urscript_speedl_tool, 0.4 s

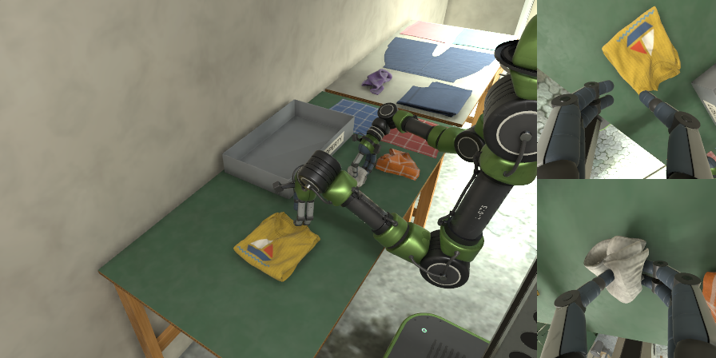R 305 974 1242, -24 95 -20, 73 32 60, 32, tips 0 -25 146, 12 24 146, -12 24 147. L 50 782 828, -14 99 10, -14 -12 98, 35, tips 0 27 146, 12 -26 146, -12 -25 147. Base. Camera 1004, -3 62 78, 100 4 0

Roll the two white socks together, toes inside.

speedl(in_tool([-0.002, 0.015, -0.004, 0.20, 0.00, 0.00]), a=5) # right
rq_move(253) # right
set_thumb([0.000, 0.028, -0.006]) # right
set_index([0.000, -0.023, -0.004]) # right
set_middle([0.000, -0.023, -0.004]) # right
speedl(in_tool([0.000, 0.000, 0.000, 0.00, 0.00, 0.00]), a=5) # left
rq_move(185) # left
set_thumb([0.000, 0.000, 0.000]) # left
set_index([0.000, 0.000, 0.000]) # left
set_middle([0.000, 0.000, 0.000]) # left
set_base([0.000, 0.000, 0.000])
